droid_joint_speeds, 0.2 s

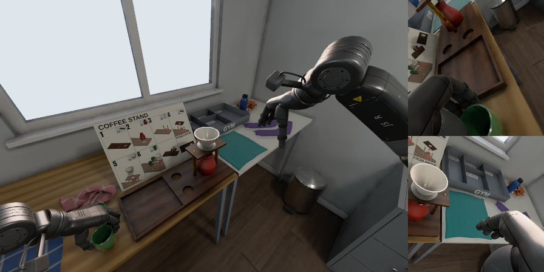R joints 97 57 -55 111 -105 101 -133, 473 -266 1115, 0 0 -100, 100 0 0, 96, tips 15 -12 123, 21 106 124, 4 106 125, -13 107 122, -28 104 102. L joints 80 80 -92 125 81 -41 -4, 383 250 840, 0 0 -100, -64 76 0, 50, tips 16 -12 124, 21 -76 126, 4 -78 125, -12 -72 122, -28 -74 109. Torso joints 243. Base. Camera 125 -13 1351, 82 -13 -55, -14 -99 1

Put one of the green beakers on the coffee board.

[0.00, 0.00, 0.00, 0.00, 0.00, 0.00, 0.00, 0.00, 0.000, 0.000, 0.000, 0.000, 0.000, 0.000, 0.000, 0.000, 0.000, 0.000, 0.000, 0.000, 0.000, 0.000, 0.000, 0.03, 0.01, 0.04, 0.01, 0.05, -0.05, -0.01, 0.63, -0.003, -0.009, -0.005, -0.004, 0.006, -0.006, 0.000, 0.015, 0.000, 0.000, 0.010, 0.000, 0.000, 0.009, 0.000, 0.000, 0.000, 0.000, 0.00]
